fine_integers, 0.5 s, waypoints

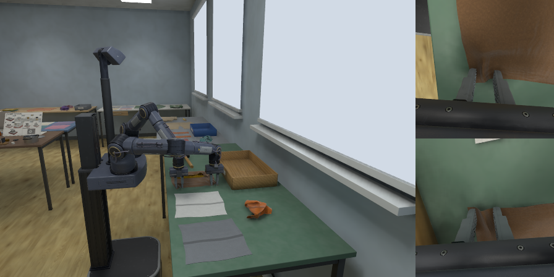R 607 -168 13, 0 0 -100, -100 -2 0, 26. L 383 -173 13, 0 0 -100, 100 3 0, 26. Base. Camera 313 -1622 688, 17 95 -25, 99 -17 0
60688,-16830,1328,-22399,21992,6,2565,38348,-17320,1328,-21881,-22538,-14,2586,0,0,0

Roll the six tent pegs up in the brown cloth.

60220,-16889,1130,-22379,21980,-10,1807,38824,-17238,1051,-21874,-22537,-17,1772,1,-4,-1
